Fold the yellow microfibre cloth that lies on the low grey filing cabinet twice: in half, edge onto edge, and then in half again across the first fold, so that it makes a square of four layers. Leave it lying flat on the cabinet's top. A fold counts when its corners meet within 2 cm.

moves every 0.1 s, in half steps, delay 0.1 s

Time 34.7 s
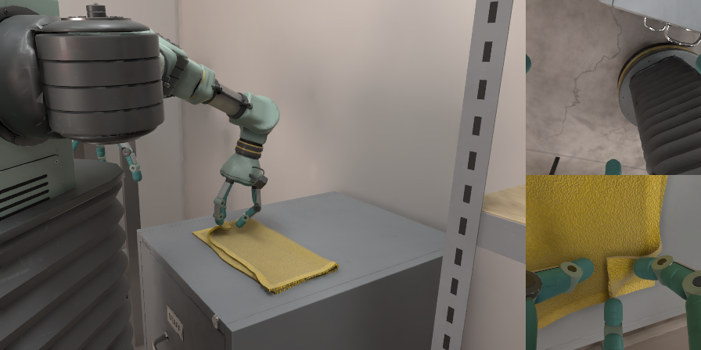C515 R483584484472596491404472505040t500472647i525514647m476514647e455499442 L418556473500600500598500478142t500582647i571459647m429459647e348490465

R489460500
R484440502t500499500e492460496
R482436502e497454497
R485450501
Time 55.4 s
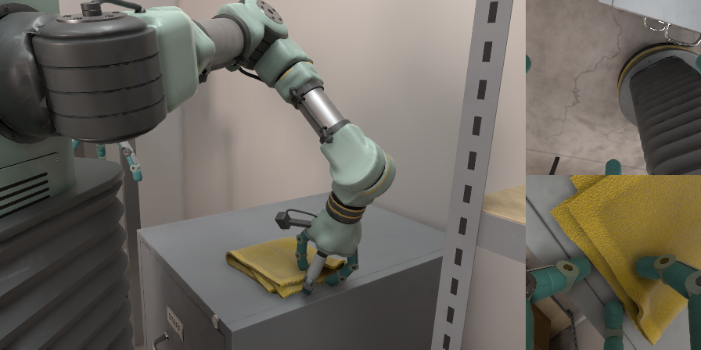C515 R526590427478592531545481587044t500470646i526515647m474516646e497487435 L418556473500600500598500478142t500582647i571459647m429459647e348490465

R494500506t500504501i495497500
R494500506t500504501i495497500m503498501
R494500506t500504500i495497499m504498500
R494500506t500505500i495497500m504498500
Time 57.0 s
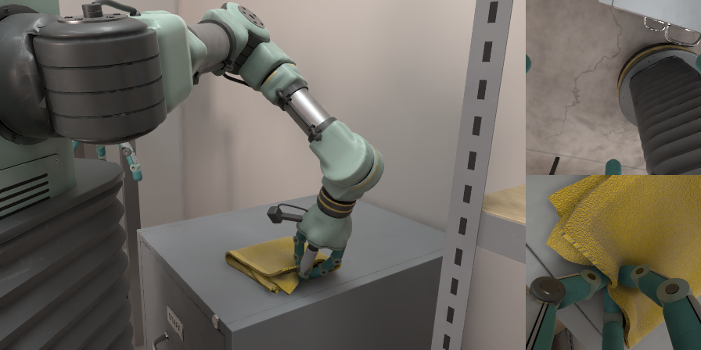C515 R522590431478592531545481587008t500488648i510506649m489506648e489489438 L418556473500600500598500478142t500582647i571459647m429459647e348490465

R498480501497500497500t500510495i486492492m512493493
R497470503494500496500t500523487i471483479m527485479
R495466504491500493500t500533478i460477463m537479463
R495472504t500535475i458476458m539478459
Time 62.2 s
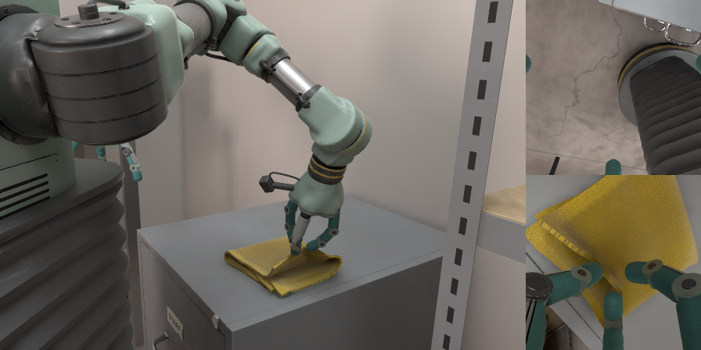C515 R520578435479593529545482588024t500480647i517510647m482510647e480480438 L418556473500600500598500478142t500582647i571459647m429459647e348490465

hold
hold
hold
hold
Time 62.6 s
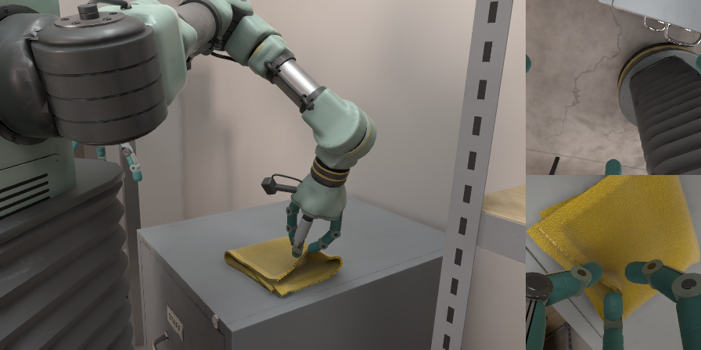C515 R520578434479593530545482588024t500480647i517510647m482510647e483479438 L418556473500600500598500478142t500582647i571459647m429459647e348490465

hold
Rt500506500i511506500m504498500
Ri514508502
Ri521512504
Ri521512503
Ri521512501
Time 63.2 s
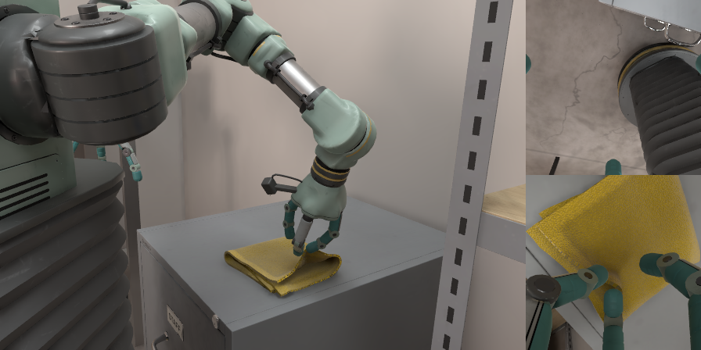C515 R520578434479593530545482588030t500486647i533519650m486508647e483479438 L418556473500600500598500478142t500582647i571459647m429459647e348490465

Ri521512499
Ri521512497
Ri518510497
Ri513507497
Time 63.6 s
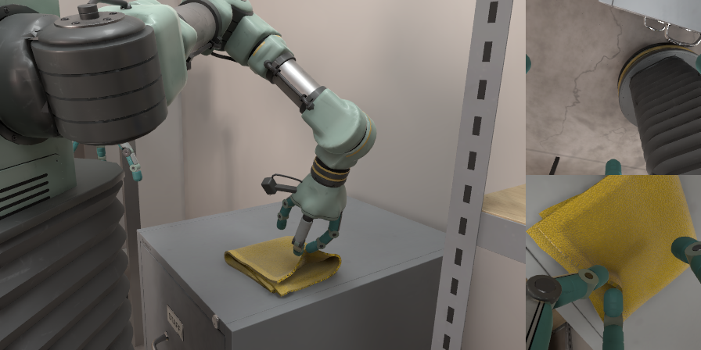C515 R520578434479593530545482588048t500486647i558533649m486508647e483479438 L418556473500600500598500478142t500582647i571459647m429459647e348490465

hold
hold
R516496490503500501500
R534496481503500503500
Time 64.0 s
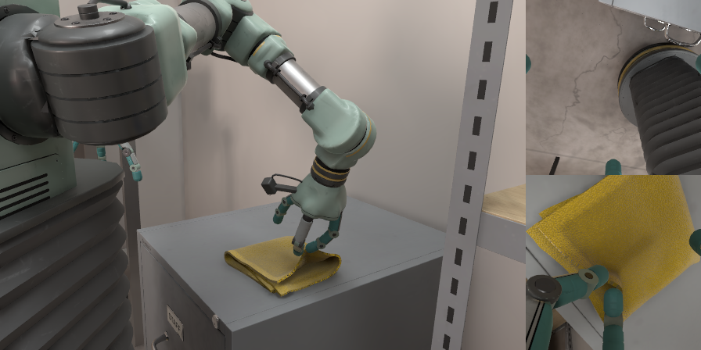C515 R520578434479593530545482588055t500486647i567539647m486508647e483479438 L418556473500600500598500478142t500582647i571459647m429459647e348490465

R550502473506500504500
R557512469508500505500
R552528473510500505500
R543542478511500507500e583534476
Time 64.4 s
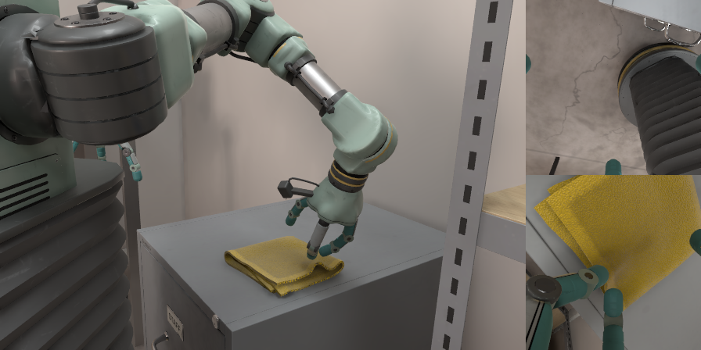C515 R527579431477591533545480587055t500486647i567539647m486508647e491480436 L418556473500600500598500478142t500582647i571459647m429459647e348490465

R528550488508500505500
R517550494508500505500
R505542496508500504500
R500534500
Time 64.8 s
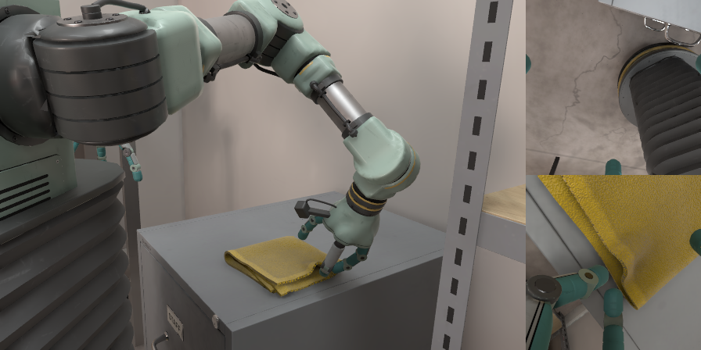C515 R532587429473589537546478586055t500486647i567539647m486508647e503485433 L418556473500600500598500478142t500582647i571459647m429459647e348490465

R497520499
R497510499503500501500
hold
R499498498
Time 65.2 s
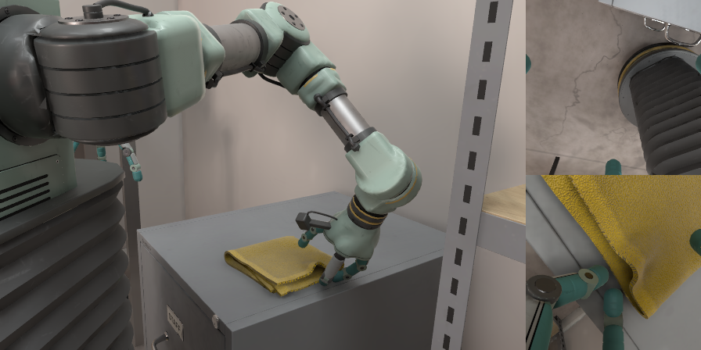C515 R532590429473588539546476586055t500486647i567539647m486508647e505489432 L418556473500600500598500478142t500582647i571459647m429459647e348490465

hold
hold
R490484497492500495500
R482472496486500490500
R468466494480500486500
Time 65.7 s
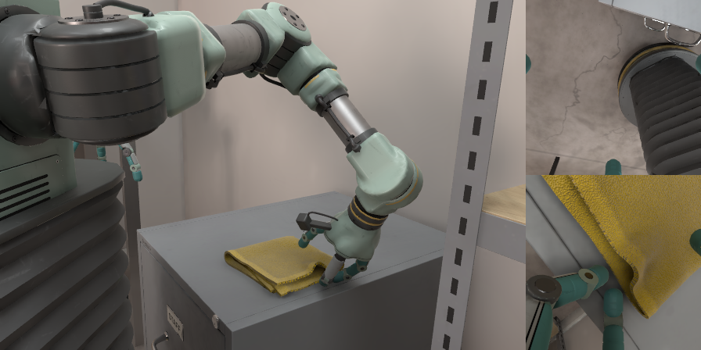C515 R532590429473588539546477586055t500486647i567539647m486508647e505489432 L418556473500600500598500478142t500582647i571459647m429459647e348490465

R459468492480500486500
R455476488483500487500
R460482489488500491500
R471490491492500495500
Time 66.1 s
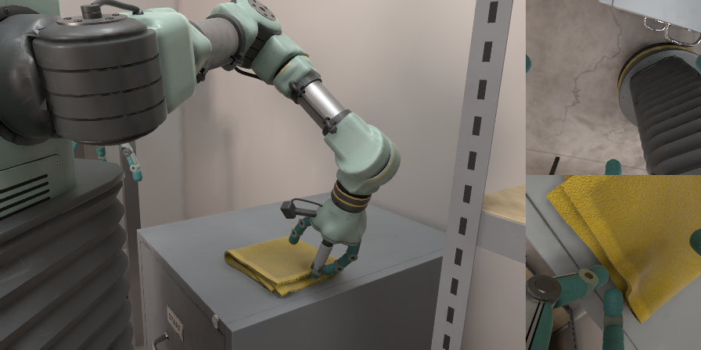C515 R527586428479593530545482588055t500486647i567539647m486508647e493486437 L418556473500600500598500478142t500582647i571459647m429459647e348490465

hold
hold
hold
hold
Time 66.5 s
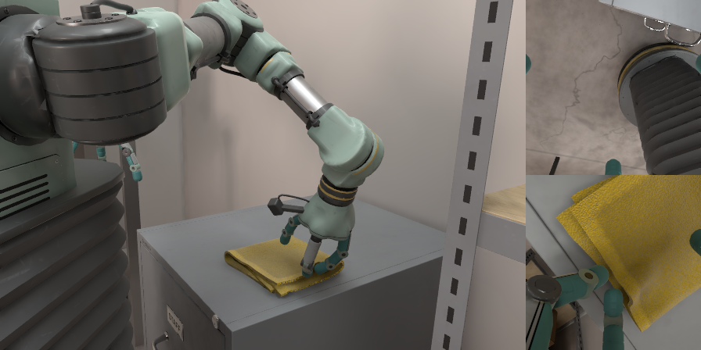C515 R524585427481595526544484588055t500486647i567539647m486508647e487486438 L418556473500600500598500478142t500582647i571459647m429459647e348490465

Rt500489500i495497500m489506500
Rt500485499i484491503m490506499
Rt500484499i479488504m490506499
Rt500482500i480489503m488507500
Ri485491500m488507500
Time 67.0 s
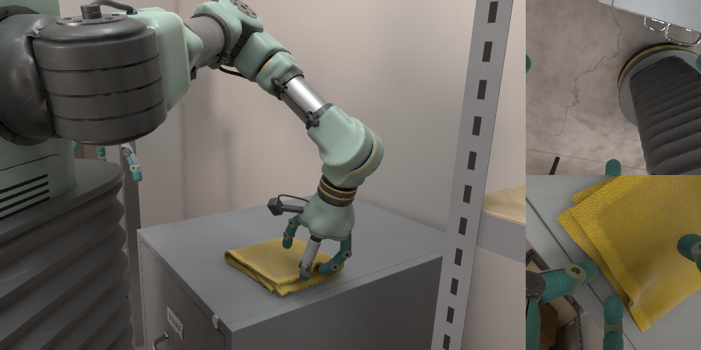C515 R524585427481595526544484588062t500473646i555532649m478513646e487486438 L418556473500600500598500478142t500582647i571459647m429459647e348490465

Ri490494499m491505501
Ri492496498
Ri493496497
hold
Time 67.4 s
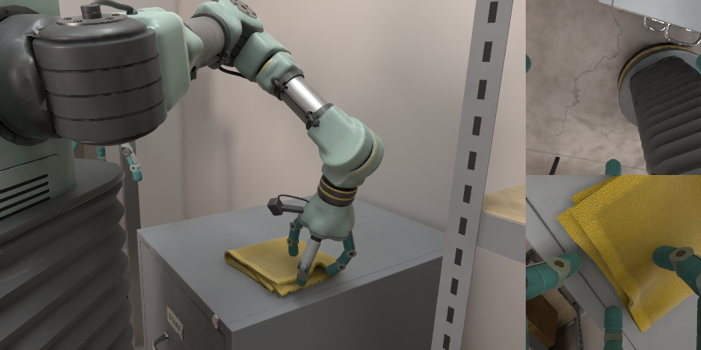C515 R524585427481595526544484588066t500461647i540523649m467519647e487486438 L418556473500600500598500478142t500582647i571459647m429459647e348490465

hold
R499502498
R497510499
R497516499
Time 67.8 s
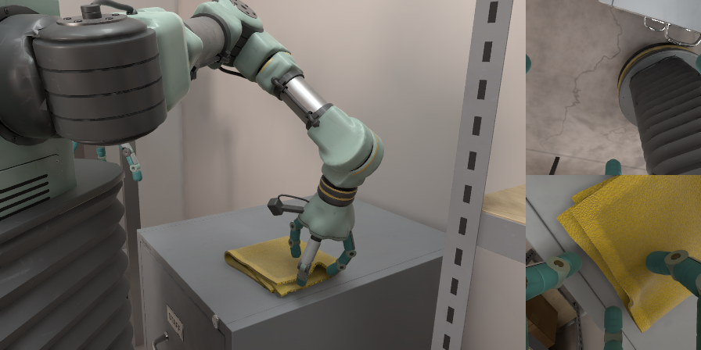C515 R524585427481595526544484588062t500461647i534520647m467519647e487486438 L418556473500600500598500478142t500582647i571459647m429459647e348490465

R498518501
R500518500
R500516500
R499512498
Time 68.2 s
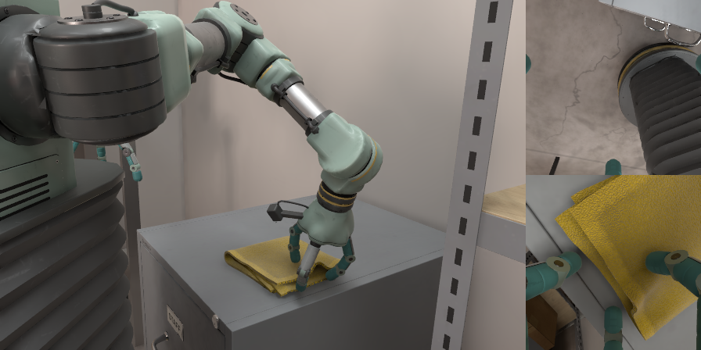C515 R524588427481595526544484588062t500461647i534520647m467519647e487488439 L418556473500600500598500478142t500582647i571459647m429459647e348490465

hold
hold
hold
hold
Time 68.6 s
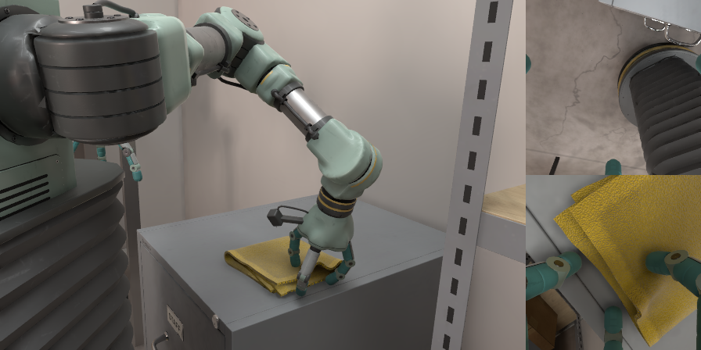C515 R524590427481595526544484588062t500461647i534520647m467519647e487490439 L418556473500600500598500478142t500582647i571459647m429459647e348490465

R496498501497500497500t500509500i492496500m508496500e486500503
R494498502494500494500t500504499i496498499m504497499
R493498505494500494500t500515496i482490494m518489494
R493498505t500505500i496497500m505497500
R495498504500500500500t500503501i497498501
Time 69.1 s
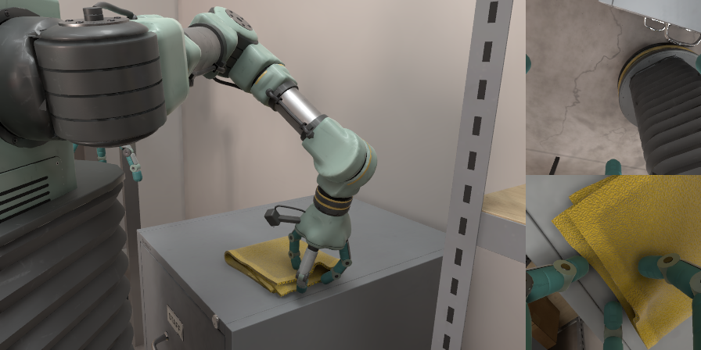C515 R523590428483596524544485589048t500467646i528516646m473515646e485490439 L418556473500600500598500478142t500582647i571459647m429459647e348490465

R495498504503500503500t500500502i501500503m498502503
R495498504506500506500t500511496i486492495m514492494
R495496504508500505500t500523490i473484485m528484484
hold
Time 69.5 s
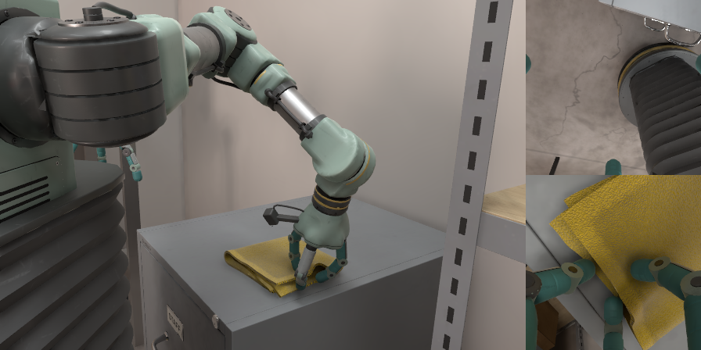C515 R522590429482595525544485589027t500477645i519511645m483510644e484490439 L418556473500600500598500478142t500582647i571459647m429459647e348490465

Rt500508497i490494495m510494495
Rt500498503i498501502m502501502
Rt500495504i501503503m499503504
Rt500495504i502504503m497504504
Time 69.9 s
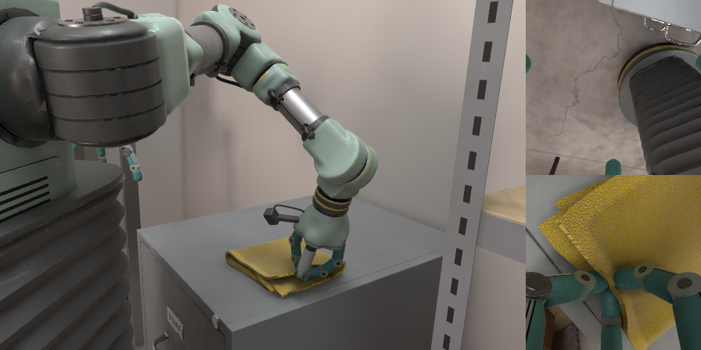C515 R522590429481594527544484588006t500487641i510504641m492503640e486490439 L418556473500600500598500478142t500582647i571459647m429459647e348490465

Rt500497503i502503503m498503503
hold
hold
Rt500501500m500500501
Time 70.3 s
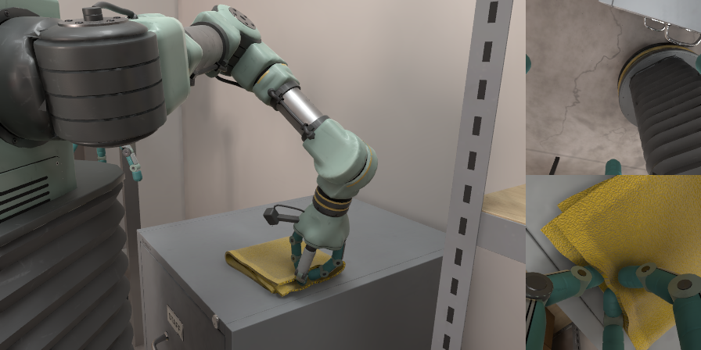C515 R522590429481594527544484588013t500483645i512507644m489506644e486489439 L418556473500600500598500478142t500582647i571459647m429459647e348490465

R499494498t500500501i501501501m499501501
R499488498497500499500t500496501i505503502m494503502
R501480496495500498500t500490501i510506502m489506502
R504476492494500494500t500489501i511507502m488507502
R507476489492500495500
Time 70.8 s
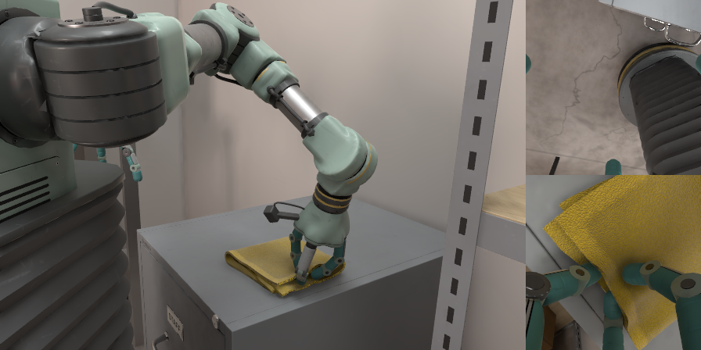C515 R522589429481595526544485588026t500478646i518510646m483510646e485489439 L418556473500600500598500478142t500582647i571459647m429459647e348490465

R509480484492500495500m495503500
R510484481492500495500
R512490481491500493500
R512494481491500493500
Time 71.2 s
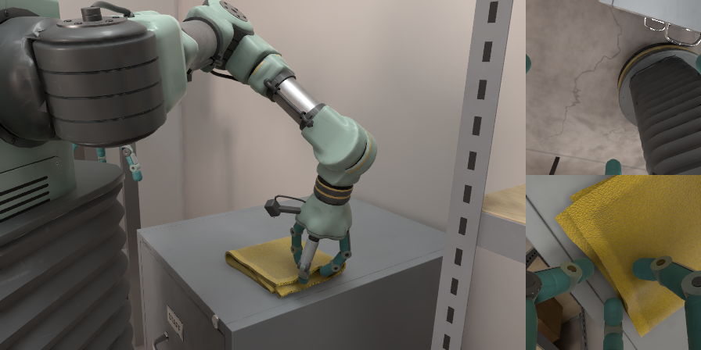C515 R524586427484596522544487589039t500472647i524514647m476514646e483487439 L418556473500600500598500478142t500582647i571459647m429459647e348490465

R510502481488500491500
R507504485491500493500
R503504490
R502502495497500497500
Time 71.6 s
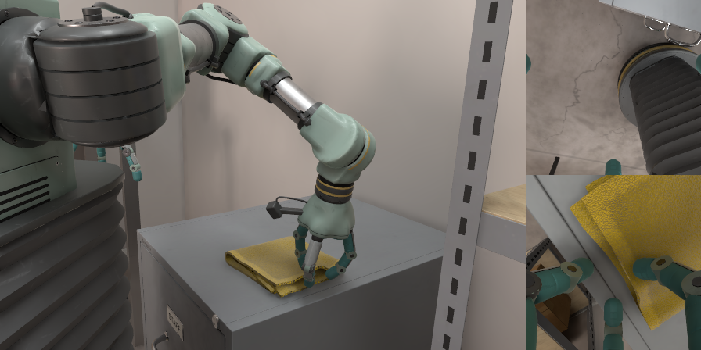C515 R526586424488598517543490590040t500472647i524514647m476514646e481489440 L418556473500600500598500478142t500582647i571459647m429459647e348490465

hold
hold
hold
R497502499497500499500
R497508499
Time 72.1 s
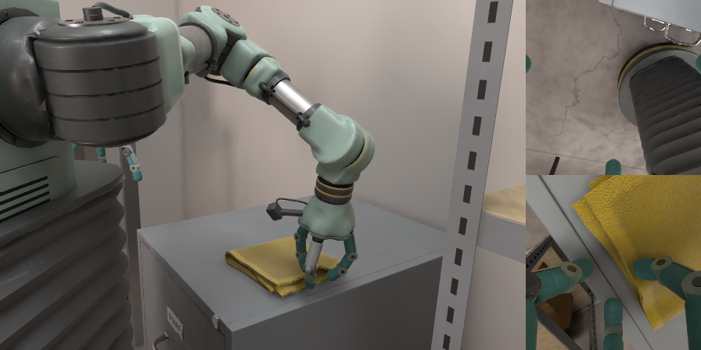C515 R526587424489598516543491590040t500472647i524514647m476514646e480490440 L418556473500600500598500478142t500582647i571459647m429459647e348490465

R497514499497500499500
R498516501497500499500
R498516501497500499500
R497516499
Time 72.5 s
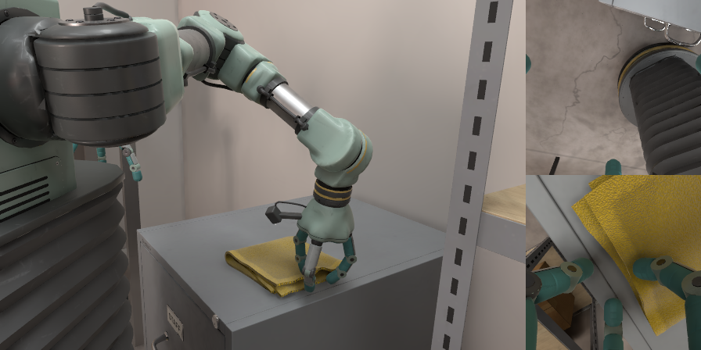C515 R526589424490598514543492590040t500472647i524514647m476514646e479492441 L418556473500600500598500478142t500582647i571459647m429459647e348490465

hold
R499506498499500498500
R499500498
hold
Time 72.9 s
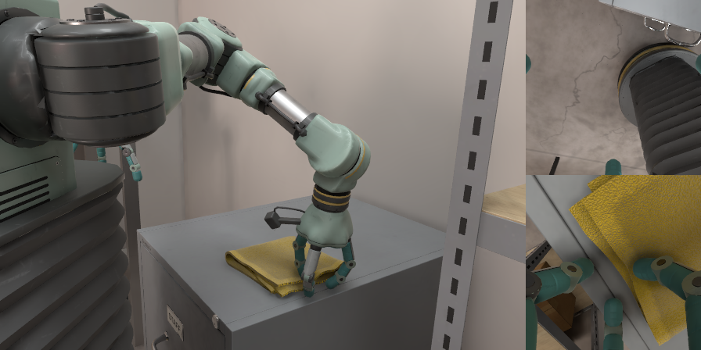C515 R526591424490599513543492590040t500472647i524514647m476514646e478494441 L418556473500600500598500478142t500582647i571459647m429459647e348490465

hold
R498500501t500505500i496497500m503498500
R497500503503500501500t500506500m504498500
R496500506503500503500i496497500
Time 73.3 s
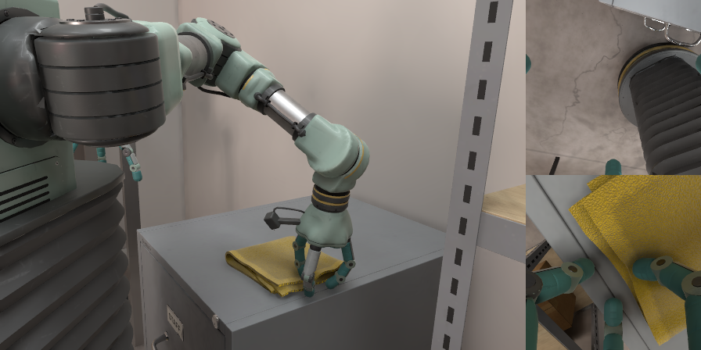C515 R526591424491599513543492590037t500474647i523513647m477513646e478494441 L418556473500600500598500478142t500582647i571459647m429459647e348490465

R494498506506500504500t500506500i495497500m504498500
R494498506508500505500t500506500i495497500m504498500
R496498506511500507500t500506500m504498500
R495500504512500509500t500506500i496497500m504498500e533490492
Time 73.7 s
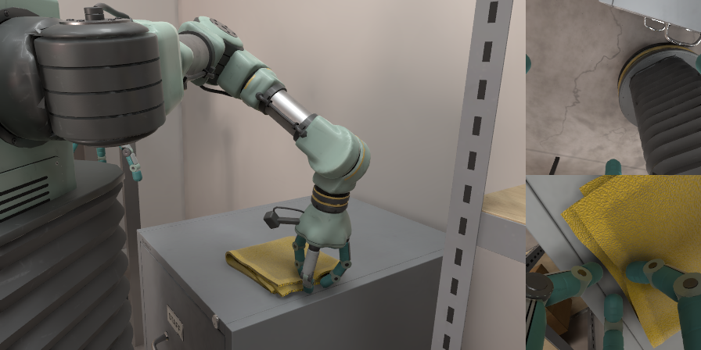C515 R525591425489598515543491590026t500481647i518511647m481511646e479494441 L418556473500600500598500478142t500582647i571459647m429459647e348490465

R495500504514500510500t500506500i496497500m504498500
R495500504517500513500t500506500i496498500m504498500
R495498504520500514500t500506500i496498500m504497500
R495498504519500512500t500506500i496498500m504497500
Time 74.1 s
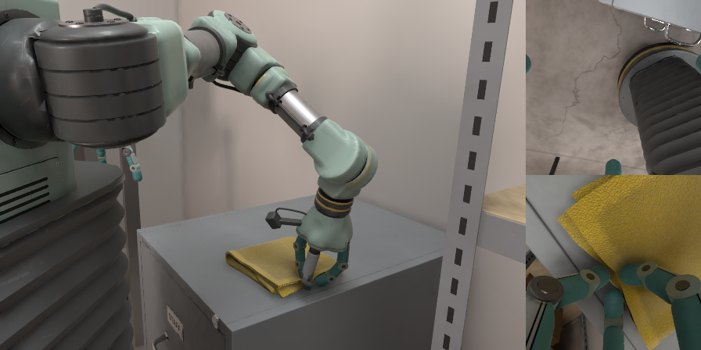C515 R524591427483596523544486589013t500489647i513507646m486509647e485492440 L418556473500600500598500478142t500582647i571459647m429459647e348490465

Rt500506500i496498500m504497500
Rt500506500i496497500m505497500
Rt500506499i495497500m505498500
Rt500506499m505497499
